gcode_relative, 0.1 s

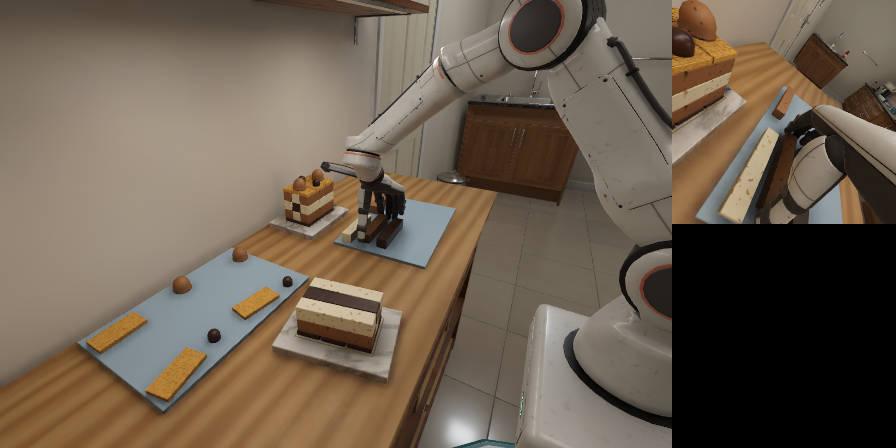R 626 -308 36, -1 -1 -100, 4 -100 1, 136, tips 22 -18 173, 30 149 176, 6 147 177, -18 143 173, -39 141 149. Base. Camera 261 506 509, 46 -75 -47, -85 -52 -1

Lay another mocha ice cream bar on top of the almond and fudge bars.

G91 G1 X0.0 Y0.0 Z0.0 A0.0 B0.0 C0.0 S129.5
M100 (index) 0.0 -1.1 0.8
M100 (middle) -0.1 -2.7 0.7
